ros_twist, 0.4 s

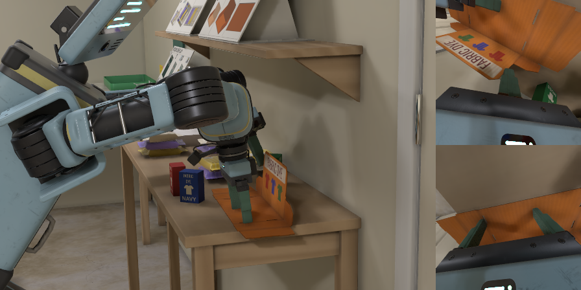R 493 -159 15, 12 0 -99, 3 100 0, 100. L 586 -6 88, 26 -46 -85, 3 88 -47, 0. Base. Camera 116 -1609 461, 22 96 -20, 97 -23 -3

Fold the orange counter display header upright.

right_twist: {linear: {x: 0.000, y: 0.000, z: 0.000}, angular: {x: 0.00, y: 0.00, z: 0.00}}
right_gripper: {position: 0.100}
left_twist: {linear: {x: -0.062, y: 0.001, z: -0.013}, angular: {x: -0.01, y: -0.01, z: 0.00}}
left_gripper: {position: 0.000}
cmd_vel: {linear: {x: 0.000, y: 0.000}, angular: {z: 0.000}}
